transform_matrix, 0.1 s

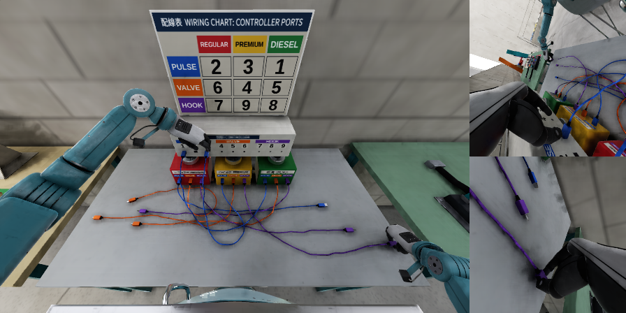R 292 -590 23, 2 -42 -91, 100 3 0, 1, tips 15 35 124, 16 59 125, 7 44 65. L 518 115 291, 36 -14 -92, 25 97 -5, 16, tips 16 -25 125, 15 -69 125, 6 -43 74. Base. Head 0 46. Camera 120 -1 663, 69 0 -72, 0 -100 0
right matrix: -0.030 0.999 0.017 0.292 0.905 0.034 -0.424 -0.590 -0.425 0.002 -0.905 0.023; gripper: 0.001; thumb: 0.015 0.035 0.124; index: 0.016 0.059 0.125; middle: 0.007 0.044 0.065
left matrix: -0.900 0.252 0.356 0.518 0.215 0.967 -0.139 0.115 -0.379 -0.048 -0.924 0.291; gripper: 0.016; thumb: 0.016 -0.025 0.125; index: 0.015 -0.069 0.125; middle: 0.006 -0.043 0.074
base: 0.000 0.000 0.000
head: 0.000 0.803

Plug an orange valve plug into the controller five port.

right matrix: -0.085 0.995 0.042 0.295 0.901 0.095 -0.423 -0.577 -0.425 0.002 -0.905 0.060; gripper: 0.000; thumb: 0.018 0.060 0.114; index: 0.021 0.035 0.114; middle: 0.007 0.044 0.063
left matrix: -0.906 0.134 0.402 0.506 0.105 0.990 -0.092 0.143 -0.410 -0.041 -0.911 0.290; thumb: 0.016 -0.026 0.125; index: 0.015 -0.068 0.125
